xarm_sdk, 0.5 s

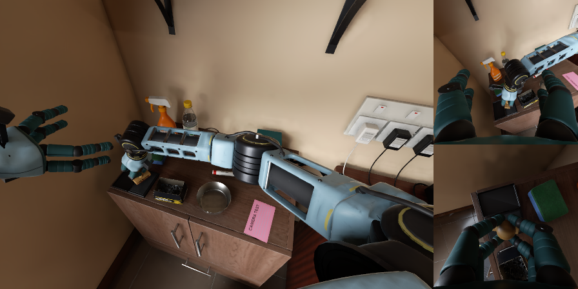R 613 39 845, 35 20 -92, 50 -87 0, 3, tips 19 -8 130, 19 11 130, -19 10 130, -19 -9 130. L 499 88 1126, 55 -75 -37, -83 -49 -26, 112, tips 19 66 131, 19 -66 131, -19 -66 131, -19 66 131. Camera 126 -34 1393, 62 -30 -72, -44 -90 0
right.set_servo_cartesian([612.6, 38.6, 844.9, 180.0, -23.6, 29.8])
right.set_gripper_position(20)
right.move_thumb(19.0, -8.2, 130.1)
right.move_index(18.6, 10.6, 130.0)
right.move_middle(-18.6, 10.0, 130.4)
right.move_ring(-18.6, -8.8, 129.9)
left.set_servo_cartesian([499.1, 88.1, 1125.7, -144.8, -63.0, -91.8])
left.set_gripper_position(850)
left.move_thumb(18.6, 66.1, 131.0)
left.move_index(18.6, -66.2, 131.0)
left.move_middle(-18.6, -66.2, 131.0)
left.move_ring(-18.6, 66.2, 131.0)

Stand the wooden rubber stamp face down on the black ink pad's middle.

right.set_servo_cartesian([612.2, 38.3, 824.5, 180.0, -23.6, 29.8])
right.set_gripper_position(0)
right.move_thumb(18.7, -5.6, 129.1)
right.move_index(18.6, 7.5, 128.1)
right.move_middle(-18.6, 5.6, 128.3)
right.move_ring(-18.6, -4.3, 128.1)
left.set_servo_cartesian([499.1, 88.2, 1125.7, -144.7, -63.0, -92.0])
